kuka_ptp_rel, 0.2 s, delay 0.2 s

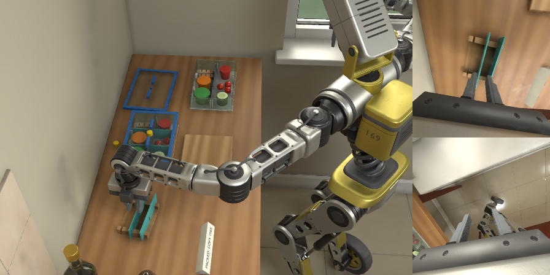R joints 88 83 -67 132 -76 105 108, 294 -312 171, 0 0 -100, -84 -55 0, 48. L joints 88 88 -86 62 89 -91 -84, 334 660 93, 0 0 -100, -86 -52 0, 20. Torso joints 401. Base. Camera -454 1140 1305, 49 -49 -72, -72 -70 -2

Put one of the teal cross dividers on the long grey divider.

L: PTP_REL {A1 -2.11, A2 -0.43, A3 -1.11, A4 -0.41, A5 1.44, A6 2.89, A7 -0.55}
